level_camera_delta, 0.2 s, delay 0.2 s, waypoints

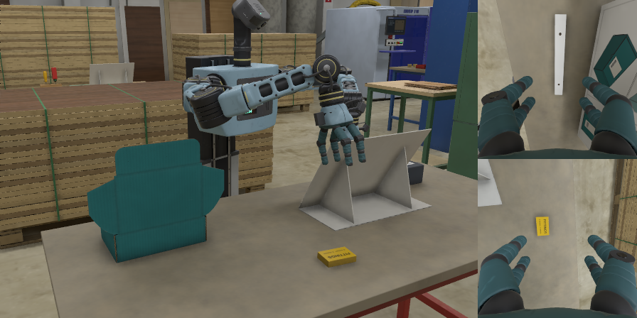R 255 308 1059, 20 96 -19, 35 -25 -90, 90, tips 19 -53 131, 19 53 131, -19 53 131, -19 -53 131. L 407 472 1611, 0 100 0, 47 0 -88, 72, tips 19 44 131, 19 -44 131, -19 -44 131, -19 44 131. Base. Camera 1388, 0 28 96, 100 0 0

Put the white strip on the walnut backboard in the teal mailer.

R502561501514500515501t500500500i500500500m500500500r500500500 L525540510500500499501t500501500i500499500r500501500 B500501500
